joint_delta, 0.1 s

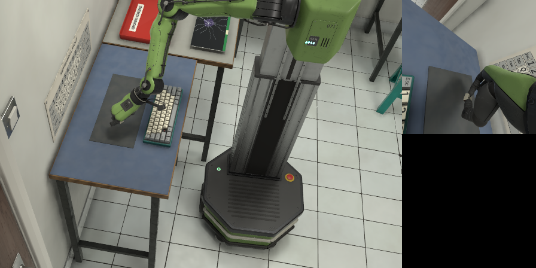R joints -48 61 85 -41 82, 163 -629 46, -29 -27 -92, 72 -70 -2, 4, tips 18 33 106, 18 59 109, 6 45 63, -10 43 56. Torso joints 852. Base. Camera 1327 -382 1517, -61 3 -79, -8 99 10

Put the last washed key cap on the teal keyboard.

R528459572350526496t500504498i501494497m500500500r500499501
